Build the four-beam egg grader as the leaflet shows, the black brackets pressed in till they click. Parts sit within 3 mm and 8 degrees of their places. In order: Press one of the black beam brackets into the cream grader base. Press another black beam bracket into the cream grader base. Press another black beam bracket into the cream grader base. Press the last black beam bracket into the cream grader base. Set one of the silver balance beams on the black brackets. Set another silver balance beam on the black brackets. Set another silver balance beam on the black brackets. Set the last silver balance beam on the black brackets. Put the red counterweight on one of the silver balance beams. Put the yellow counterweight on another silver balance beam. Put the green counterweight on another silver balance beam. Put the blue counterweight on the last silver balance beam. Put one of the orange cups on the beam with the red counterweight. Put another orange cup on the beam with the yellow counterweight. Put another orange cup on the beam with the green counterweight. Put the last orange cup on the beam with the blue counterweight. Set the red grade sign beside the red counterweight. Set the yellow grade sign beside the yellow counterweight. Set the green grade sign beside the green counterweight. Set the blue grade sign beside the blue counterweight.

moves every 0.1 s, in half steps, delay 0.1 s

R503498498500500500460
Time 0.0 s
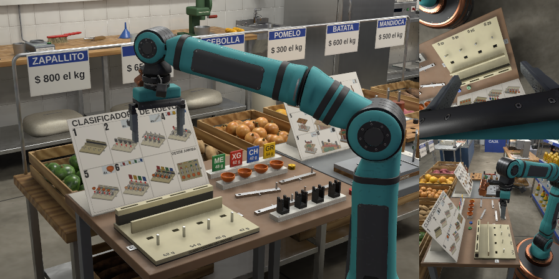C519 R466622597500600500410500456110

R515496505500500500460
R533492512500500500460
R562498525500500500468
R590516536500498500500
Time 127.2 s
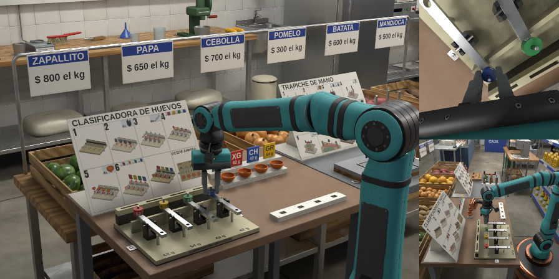C519 R499681644500600500401500485026

hold
hold
hold
hold
R504484502
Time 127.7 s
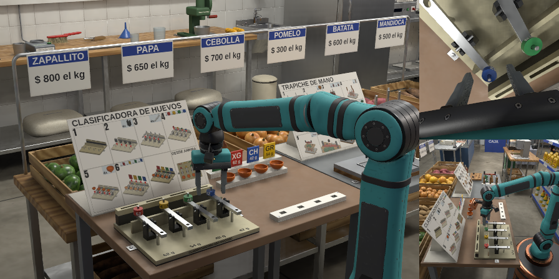C519 R499681644500600500401500485062

R505462509
R512450535
R523458573500504500500
R532480607500506500500
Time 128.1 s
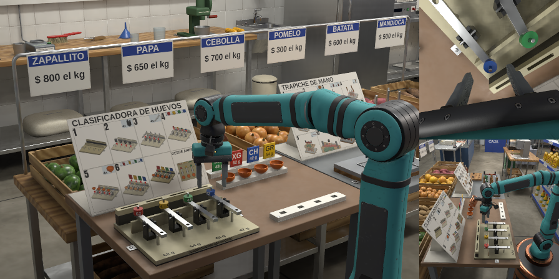C519 R501674649500600500401500485062

R538504624500508500500
R539518626502508499500
R540526628502508499500
R539528626502506499500
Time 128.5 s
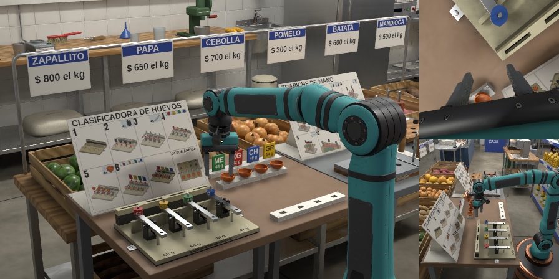C519 R507676671500600500401500490062

R539530622502506499500
R534530606503506501500
R527526582
R517518551
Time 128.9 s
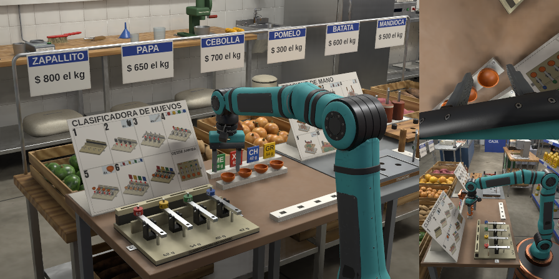C519 R513682691500600500400500493062

R507508524
hold
R500498500
hold
hold
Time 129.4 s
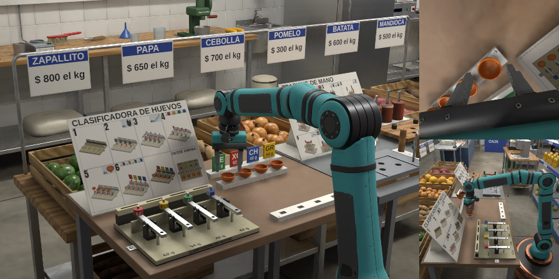C519 R514683694500600500400500493062

hold
hold
hold
R499498498
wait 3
R502514499
R500528500
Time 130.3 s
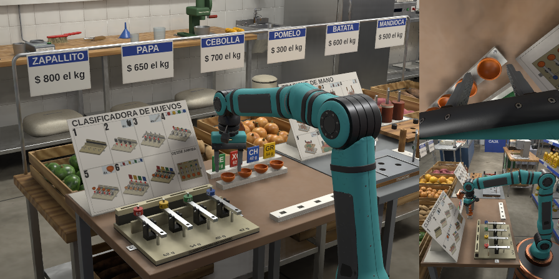C519 R514684694500600501400500493062

R500536500
R501532497
R501518497
R501506497500500500500
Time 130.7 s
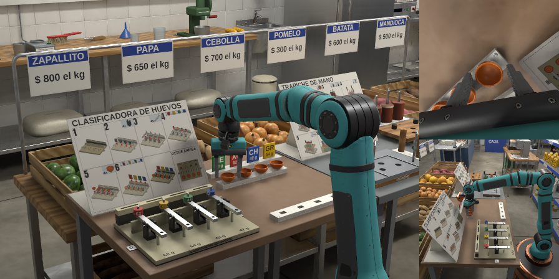C519 R514690694500600500400500493062

hold
R502498499
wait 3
R501496497500500500482
hold
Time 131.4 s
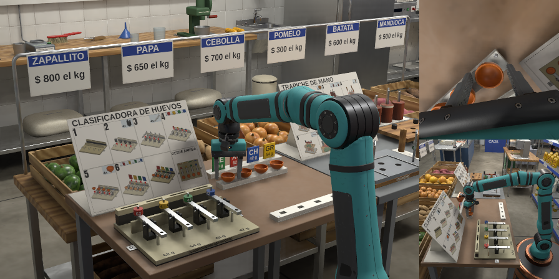C519 R514690694500600500400500493055

hold
R502498499
R502488499
R502470499
R499440494
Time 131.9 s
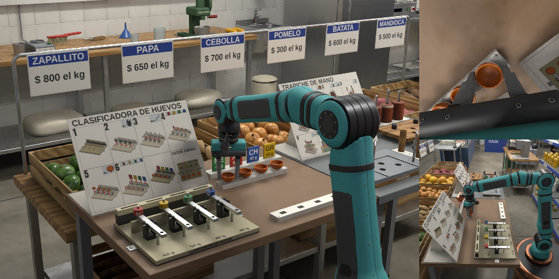C519 R514689694500600500400500493047

R494410483
R485396460500498500500
R474402434500494500500
R464424410500490500500
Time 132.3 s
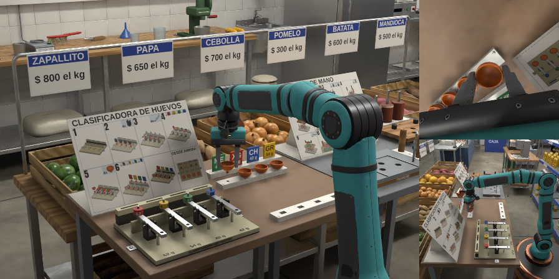C519 R512675690500600500400500493047

R455448392500486500500
R452470382500484500500
R449486379500482500500
R451496378498482501500
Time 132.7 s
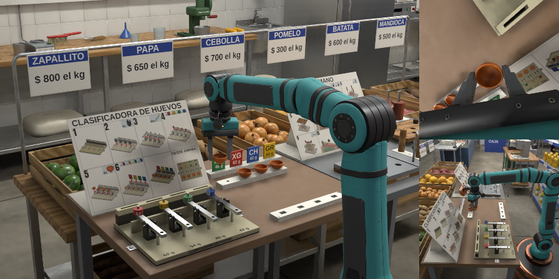C519 R504666672500600501401500485047

R451502378498480501500
R451504378498480501500
R450502376498480501500
R450502376498482501500
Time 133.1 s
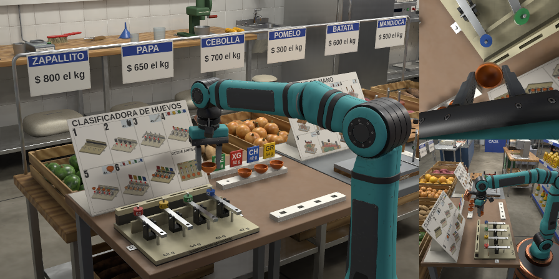C519 R496666650500600501404500473047

R450502376498482501500
R451504378498482501500
R451504378498480501500
R451502378498480501500
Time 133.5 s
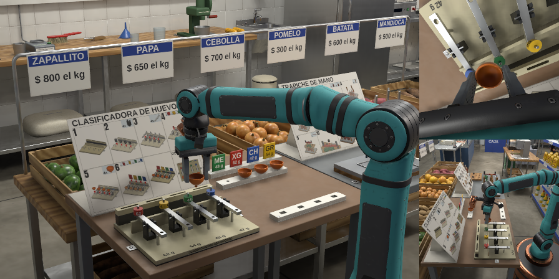C519 R487667629500600501407501462047

R448502377498480501500
R448504377498482501500
R451504378498482501500
R452504379498484501500
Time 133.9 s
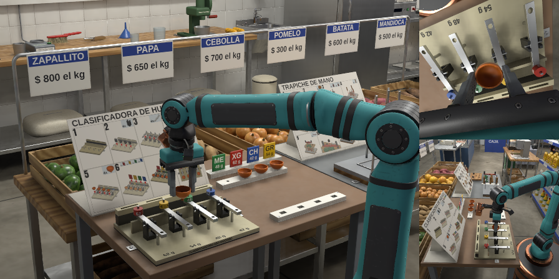C519 R478668608500600501413501452047

R453504381498486501500
R458506397
R467508419498496501500
R480506449
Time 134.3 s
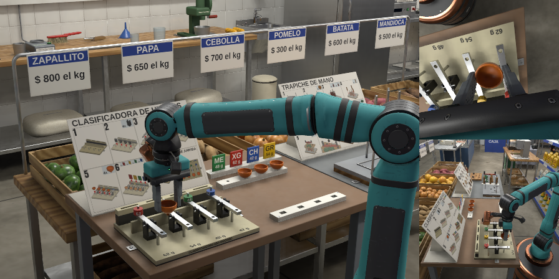C519 R470669588500600501416501445047

R492504475
hold
hold
R502498499
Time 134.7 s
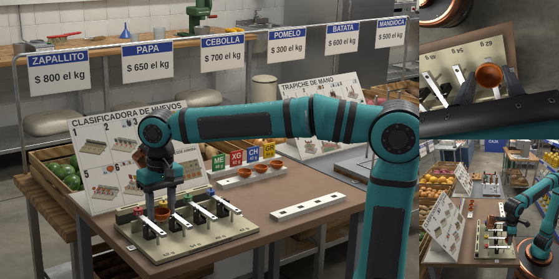C519 R468670584500600500417500445047

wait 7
R504496500
hold
hold
hold
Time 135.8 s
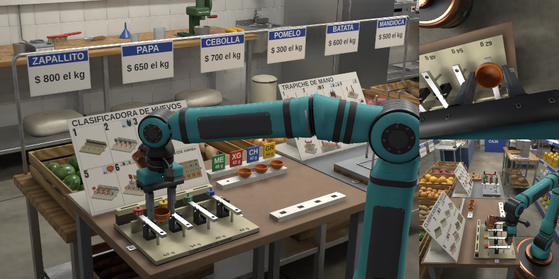C519 R468670584500600500417500445047

R503510501
R504522500
R504530500
R503528498
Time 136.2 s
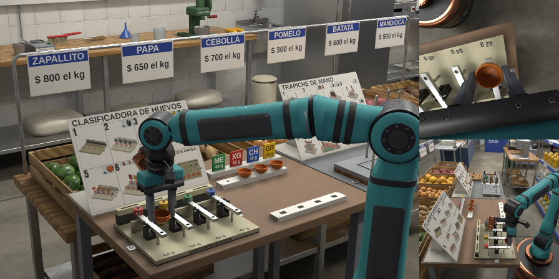C519 R468673584500600500417500445047

R502524499
R502520499
R502520499
R502518499
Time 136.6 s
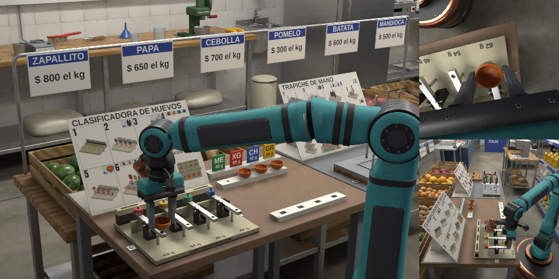C519 R468677584500600500417500445047

hold
hold
hold
R504498500500500500515
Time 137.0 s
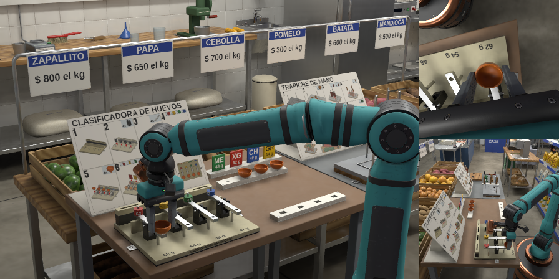C519 R468679584500600500417500445047

hold
hold
hold
R502492499
R504470502
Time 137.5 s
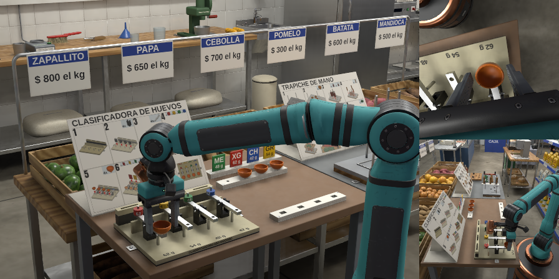C519 R468679584500600500417500445062

R508446514
R523430542501496502500
R540432574500492500500
R555452602500486500500
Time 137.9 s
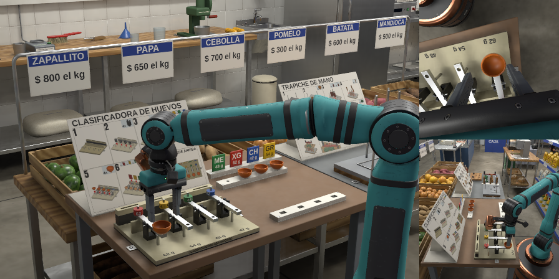C519 R471669590500600500418500443062

R562474617500482500500
R565494622502478499500
R565506622502476499500
R565512622502474499500
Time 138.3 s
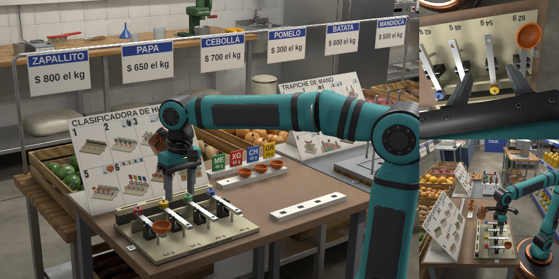C519 R481666610500600499425500434062

R566514624503472501500
R566514624503472501500
R566514624502472499500
R564514625502474499500
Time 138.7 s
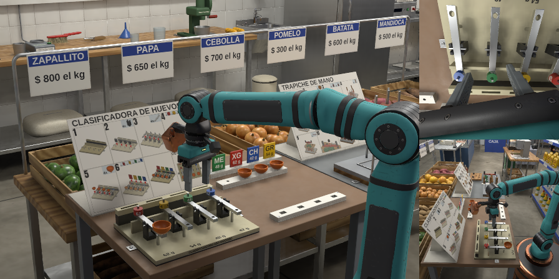C519 R492669632500600499437499422062

R564514625502474499500
R566514624502474499500
R565514622502472499500
R565514622502472499500
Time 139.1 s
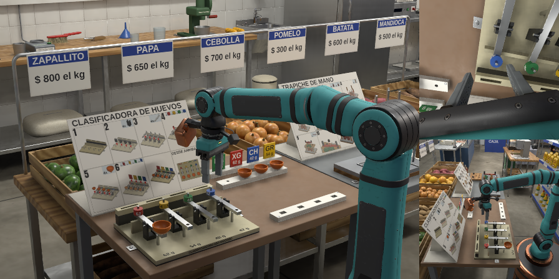C519 R503672654500600499451499413062

R564516625502472499500
R566516624502474499500
R564516625502474499500
R565516622502474499500
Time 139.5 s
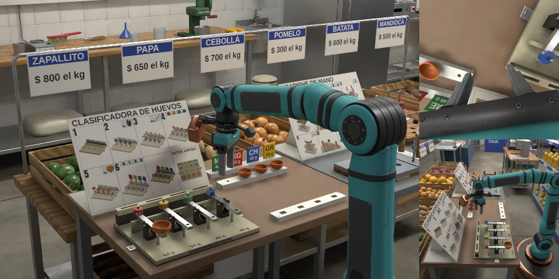C519 R514674675500600499465499406062

R563518623502474499500
R563524619502478499500
R559528612502484499500
R546534587
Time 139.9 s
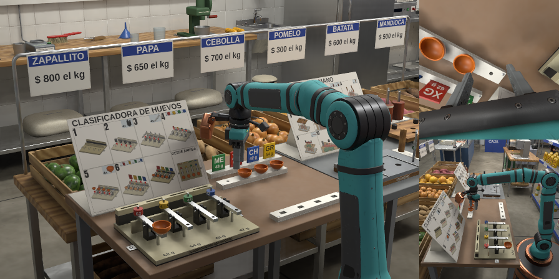C519 R525678696500600499479499402062

R531532558502496499500
R515522528
R506508510
hold
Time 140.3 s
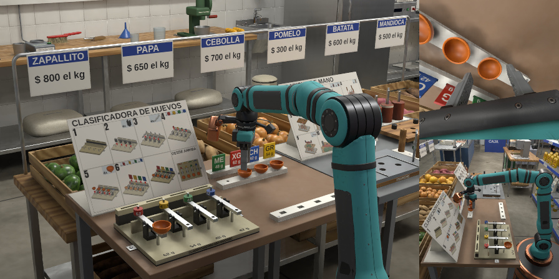C519 R529683704500600500480500402062

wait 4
R499498498
hold
hold
R498514497
R497530495
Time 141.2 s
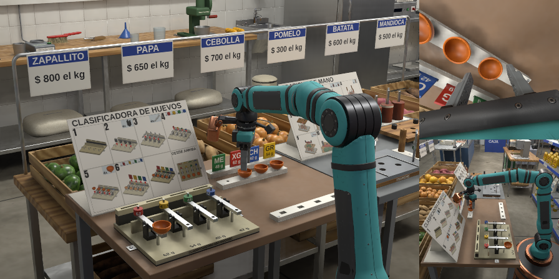C519 R529683704500600500480500402062

R497538495
R500532496
R501518497
R501508497
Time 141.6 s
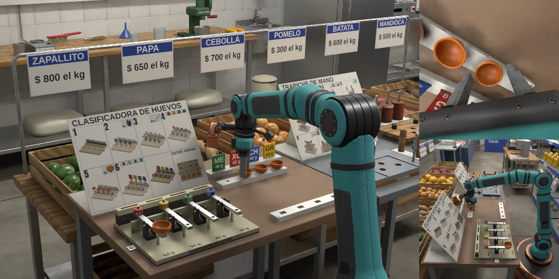C519 R528690704500600500480500402062

hold
hold
hold
R501498497501500502482
hold
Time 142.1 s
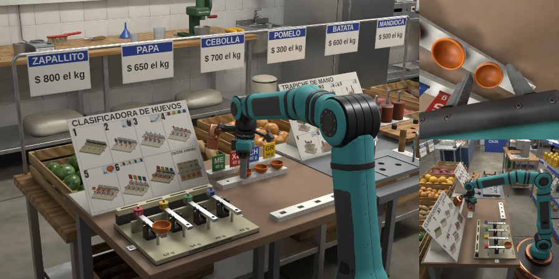C519 R528690704500600500480500402052

hold
hold
R500486500
R500468500
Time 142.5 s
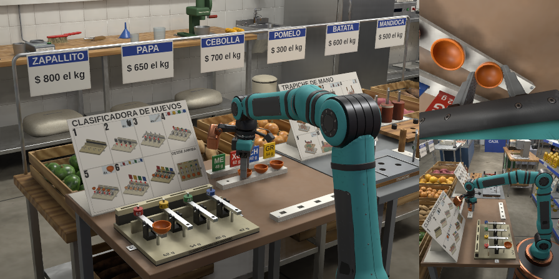C519 R528690704500600500480500402047

R499440494
R494412483
R485398460500502500500
R476402433500508500500
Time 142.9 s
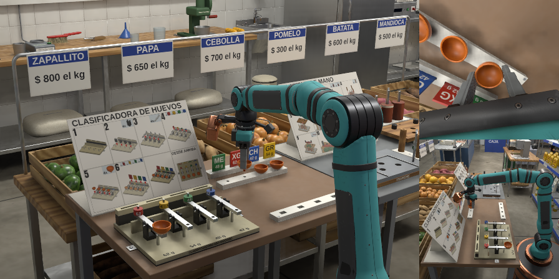C519 R527677701500600500480500402047

R465422409500514500500
R459448394500522500500
R454470385500526500500
R453486381500528500500
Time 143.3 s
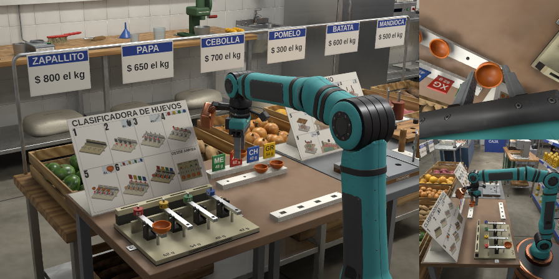C519 R520667684500600501469501405047

R452494379498528501500
R452498379498528501500
R452502379498528501500
R453502376498528501500
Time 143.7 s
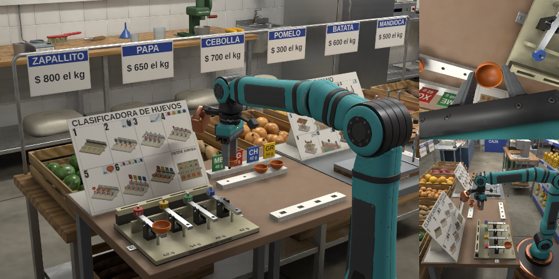C519 R512666663500600501453501412047

R453502376498528501500
R454500378498528501500
R452502379498528501500
R452502379498528501500
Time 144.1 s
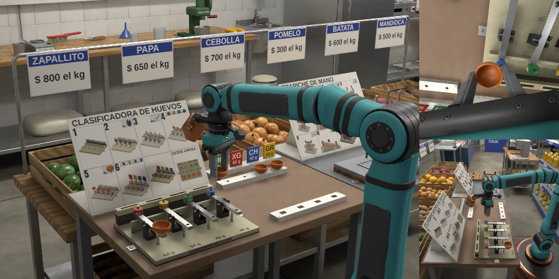C519 R503667642500600500439500421047

R452502379498528501500
R452502379498528501500
R452502379498528501500
R451502378498528501500
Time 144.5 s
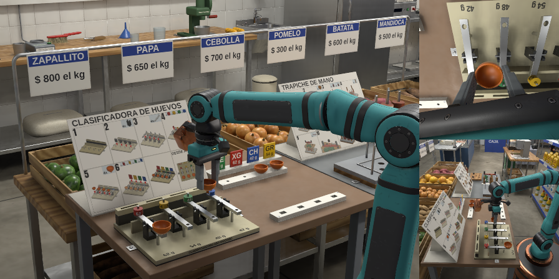C519 R495668621500600500426500433047

R453504381498526501500
R454504383498520501500
R461506397498514501500
R468506421
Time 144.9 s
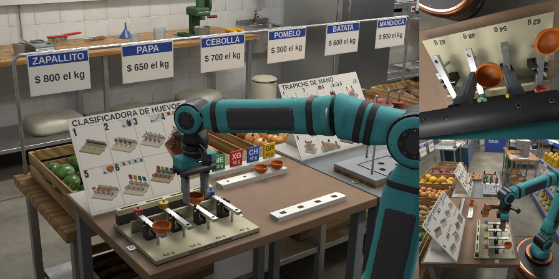C519 R487669601500600500418501443047

R481506450
R490502476
hold
hold
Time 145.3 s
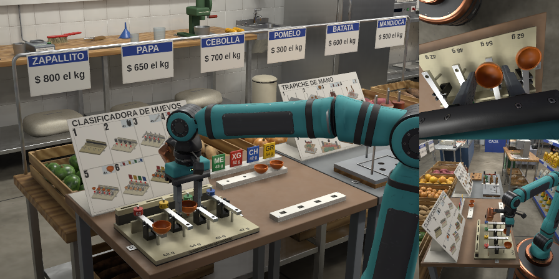C519 R484670595500600500417500444047

hold
hold
hold
R504498500
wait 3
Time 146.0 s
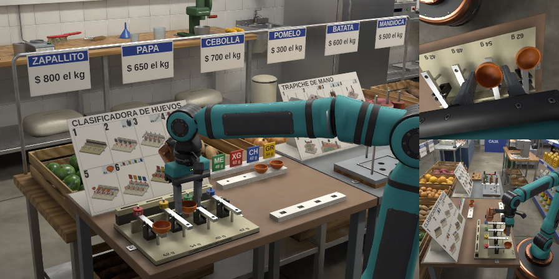C519 R484670595500600499417500444047

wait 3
R502510499
R500522500
R500530500
R500528500
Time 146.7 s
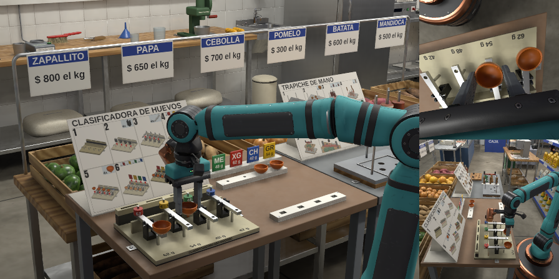C519 R484672595500600499417500444047

R502522499
R502520499
R502518499
R502516499
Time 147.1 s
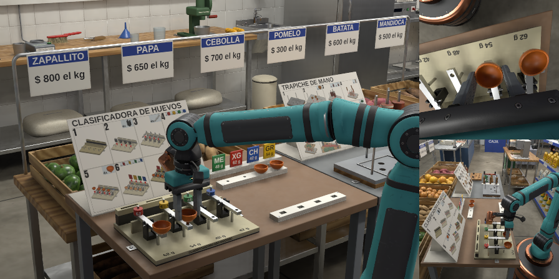C519 R484677595500600499417500444047

R502510499
hold
hold
hold
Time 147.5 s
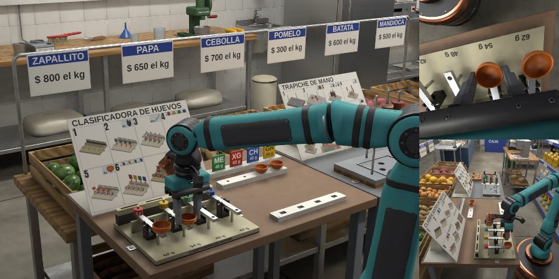C519 R484679595500600499417500444047

R502498499500500500515
hold
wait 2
R504494500
R504472502
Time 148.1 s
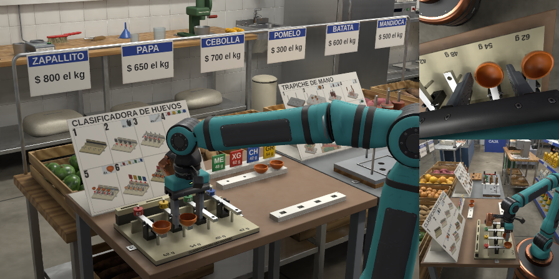C519 R484679595500600499417500444062

R509448511
R521432539
R538434570
R551454600
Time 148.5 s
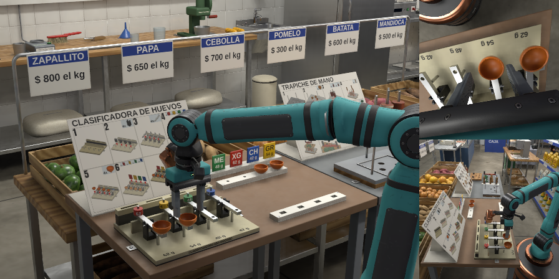C519 R486671599500600499417500444062

R560478613
R561498620
R562510621
R562514621
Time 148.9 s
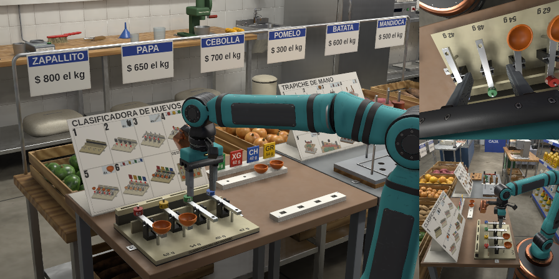C519 R496667618500600499417499444062

R564518620
R564518620
R564518620504500500500
R562518621
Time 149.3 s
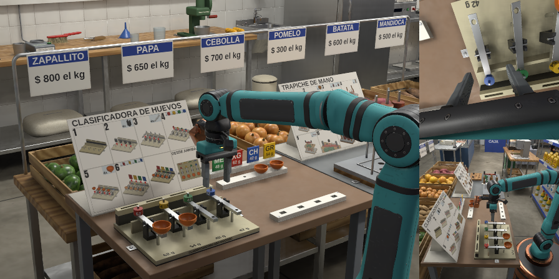C519 R506670639500600498417499444062

R561518620
R562518621
R562518621
R562518621
